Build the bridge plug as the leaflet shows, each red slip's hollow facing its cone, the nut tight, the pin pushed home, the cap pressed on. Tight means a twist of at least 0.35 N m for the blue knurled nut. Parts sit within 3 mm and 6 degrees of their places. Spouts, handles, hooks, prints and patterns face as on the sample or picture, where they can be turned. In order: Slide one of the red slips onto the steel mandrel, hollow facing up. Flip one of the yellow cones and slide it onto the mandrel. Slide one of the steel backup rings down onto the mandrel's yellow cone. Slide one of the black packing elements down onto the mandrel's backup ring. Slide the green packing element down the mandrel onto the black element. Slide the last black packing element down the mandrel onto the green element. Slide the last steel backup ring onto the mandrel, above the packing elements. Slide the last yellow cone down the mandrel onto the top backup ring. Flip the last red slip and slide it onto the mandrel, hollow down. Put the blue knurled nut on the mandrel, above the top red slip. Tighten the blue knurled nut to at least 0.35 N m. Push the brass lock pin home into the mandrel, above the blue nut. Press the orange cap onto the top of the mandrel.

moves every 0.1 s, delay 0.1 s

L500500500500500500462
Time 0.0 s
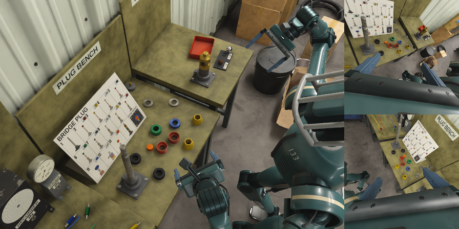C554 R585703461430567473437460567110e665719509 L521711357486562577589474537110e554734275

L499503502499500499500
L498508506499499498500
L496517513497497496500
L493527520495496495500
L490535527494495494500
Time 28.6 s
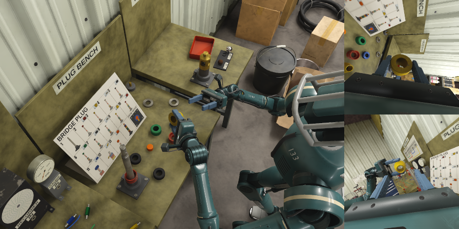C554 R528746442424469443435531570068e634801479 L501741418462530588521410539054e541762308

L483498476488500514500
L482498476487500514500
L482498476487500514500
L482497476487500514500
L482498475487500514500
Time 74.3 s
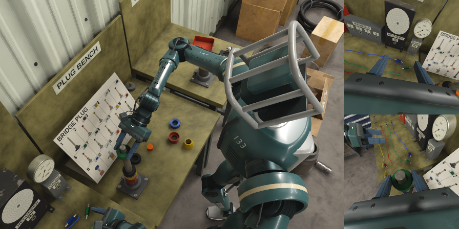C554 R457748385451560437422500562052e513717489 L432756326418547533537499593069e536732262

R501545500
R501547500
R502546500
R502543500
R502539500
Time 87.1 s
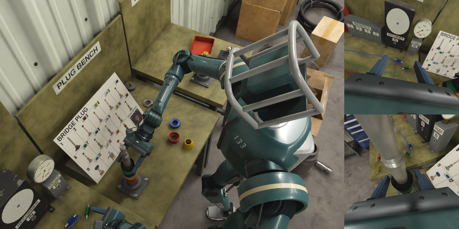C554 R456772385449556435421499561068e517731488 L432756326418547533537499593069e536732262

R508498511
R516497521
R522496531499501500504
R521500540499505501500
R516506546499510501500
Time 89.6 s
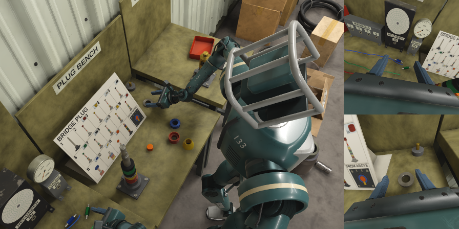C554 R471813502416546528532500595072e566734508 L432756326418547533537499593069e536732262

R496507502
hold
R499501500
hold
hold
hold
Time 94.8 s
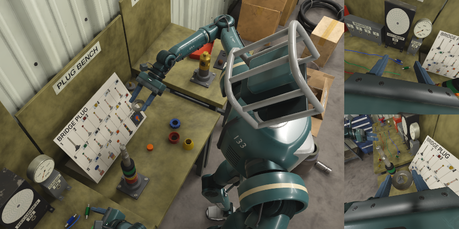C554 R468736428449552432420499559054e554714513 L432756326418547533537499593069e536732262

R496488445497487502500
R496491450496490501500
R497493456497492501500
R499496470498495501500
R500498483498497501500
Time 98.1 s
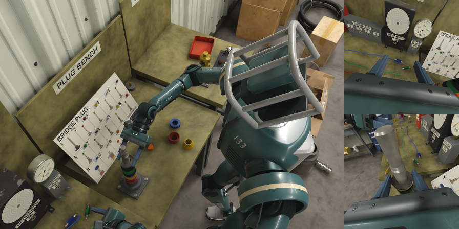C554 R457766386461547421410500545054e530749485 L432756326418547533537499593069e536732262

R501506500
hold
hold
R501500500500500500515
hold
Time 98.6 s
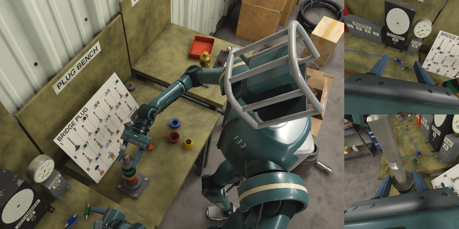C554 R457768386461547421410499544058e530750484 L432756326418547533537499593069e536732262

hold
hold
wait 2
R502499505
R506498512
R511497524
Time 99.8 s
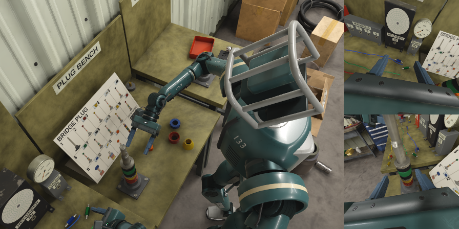C554 R470768405460542419411503545072e549741502 L432756326418547533537499593069e536732262

R536517527490502499500
R536518527493502500500
R538519527495501500500
R540520528496500500500
R541521529
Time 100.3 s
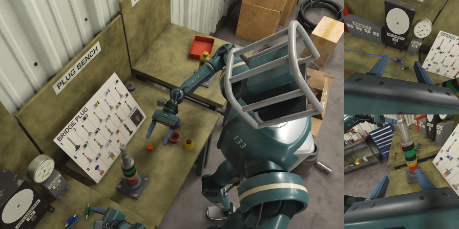C554 R489777419458530415412510547072e575738506 L432756326418547533537499593069e536732262

R542522529500500500500
R541524528502500500500
R541526528504499501500
R541528526506498501500
R540531524509498501500
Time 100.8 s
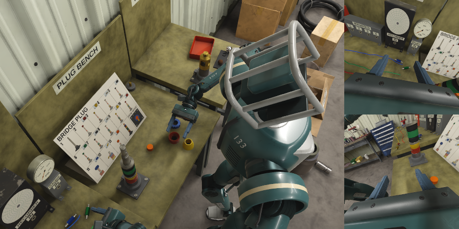C554 R510789435457533416412507547072e597734502 L432756326418547533537499593069e536732262

R532534516509498501500
R521536506508498501500
R510530498505498500500
R503519496
R500510496
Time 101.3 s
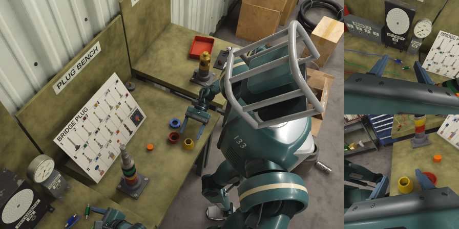C554 R522806440459543419411500545072e602737498 L432756326418547533537499593069e536732262

R500506497
hold
hold
hold
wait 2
R499505500500500500493
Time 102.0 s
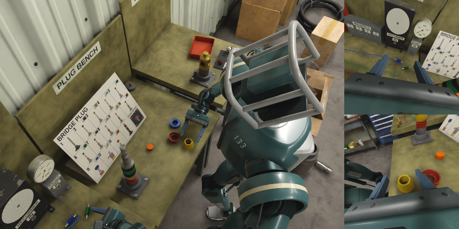C554 R522808439460543419411501545072e602738498 L432756326418547533537499593069e536732262

R497511499
R497516498501500501500
R497518497
R498519496
R498517496
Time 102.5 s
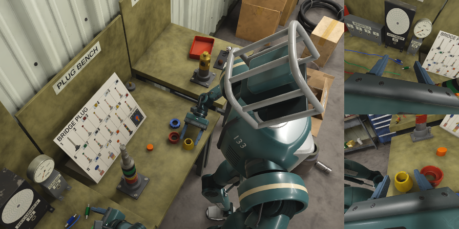C554 R521815438459543420411500545065e600744494 L432756326418547533537499593069e536732262

R498515496
R498512497
hold
R500502500
hold
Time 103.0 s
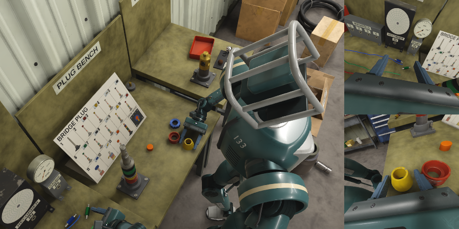C554 R520820436459543420411500545065e599748492 L432756326418547533537499593069e536732262

R500500500500500500484
R500500500
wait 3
R500500500500500500492
hold
hold
R500494501
R500487501
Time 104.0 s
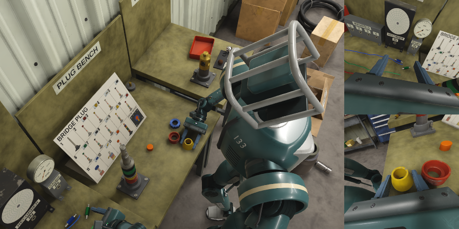C554 R520820436459543420411500545054e599748492 L432756326418547533537499593069e536732262

R498474500
R496463498501500501500
R489458493503497502500
R481459486506493502500
R473461482508491503500e451469532
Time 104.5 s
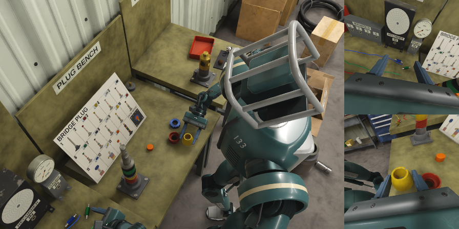C554 R517805435461546420410497543054e594736503 L432756326418547533537499593069e536732262

R470461481509491503500e441467529
R469462482508492503500e443469521
R469462482507493503500e455482510
R469461481505495502500
R468460480502497501500
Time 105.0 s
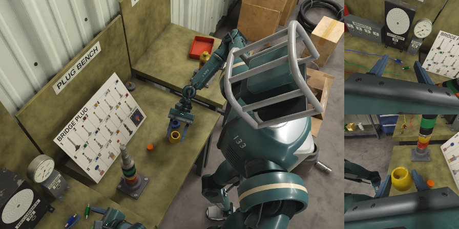C554 R501785424471556423405487527054e569724512 L432756326418547533537499593069e536732262

R466459480499500500500
R465459479497502499500
R465459479495504499500
R465458479494506499500
R466458479492507498500
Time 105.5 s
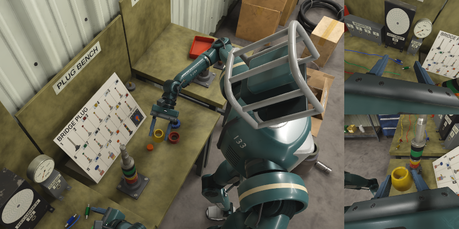C554 R484764414470554422405489529054e556736506 L432756326418547533537499593069e536732262

R466458479491507497500
R468461481492507497500
R471466483493507498500
R480475488494505499500
R489485493496503500500
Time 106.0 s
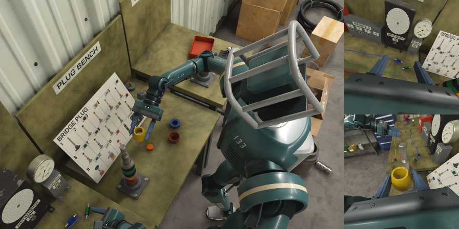C554 R468745404462545419409499542054e540743497 L432756326418547533537499593069e536732262

R494492497498502500500
R497495498
hold
hold
hold
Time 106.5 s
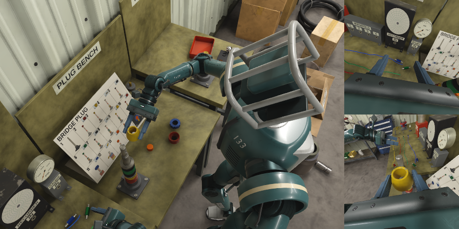C554 R465742403461543419410500544054e539743496 L432756326418547533537499593069e536732262

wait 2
R499493499
R498486496
R495477490
R492473484
R488477475
R485487468
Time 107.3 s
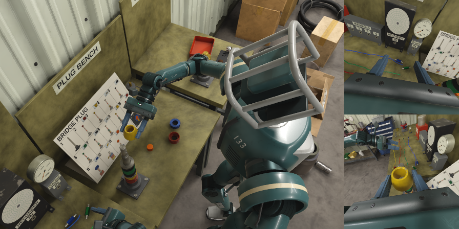C554 R463733398461543419410500544054e529742490 L432756326418547533537499593069e536732262

R486498470
R489506479
R495516490
R499524497
R501528500
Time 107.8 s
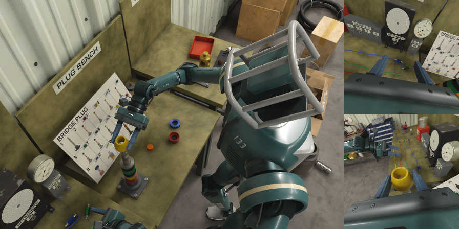C554 R457736386461543419410500544054e523746482 L432756326418547533537499593069e536732262

R500528500
R500528500
R501529500
R501532501
R501535500
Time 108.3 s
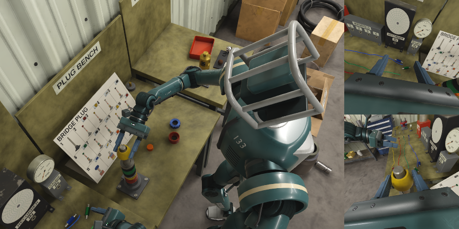C554 R457751386461543419410500544054e529751482 L432756326418547533537499593069e536732262

R501530500
R501521500
R501514501
R501510500
R501505500
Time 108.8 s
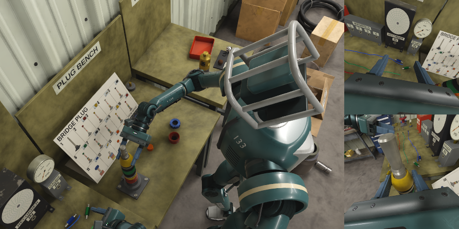C554 R457764386460543419410500544054e533755481 L432756326418547533537499593069e536732262

hold
hold
R501500500500500500515
hold
hold
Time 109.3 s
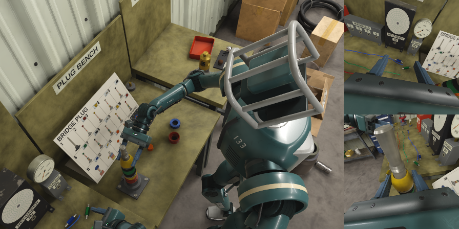C554 R457765386460543419410500544063e533755481 L432756326418547533537499593069e536732262

R500501501
hold
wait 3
R502499505
R505498511
R511497522
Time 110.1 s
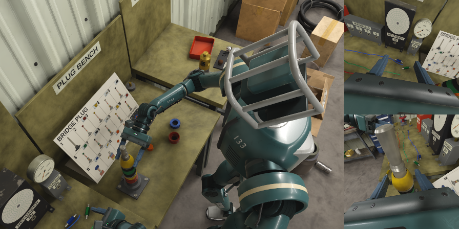C554 R458765388460543419410500544069e534754483 L432756326418547533537499593069e536732262

R516497532500500500503
R520502539502502498500
R523508539505504495500
R526517536508506492500
R527523534510508491500
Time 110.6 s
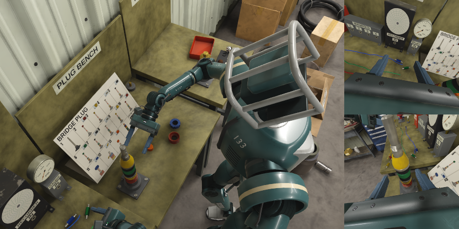C554 R468766405459549423412502548072e548745498 L432756326418547533537499593069e536732262

R528526533511510490500
R528525533512510489500
R528525533512510489500
R527524533512509489500
R527524533512509489500
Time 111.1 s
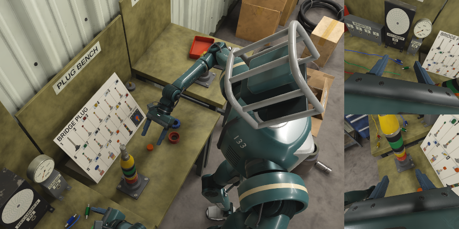C554 R482780422458570442423506563072e559732508 L432756326418547533537499593069e536732262

R527524533512510489500
R527524532512510489500
R527523531512510490500
R526522529512509490500
R525522526511509489500
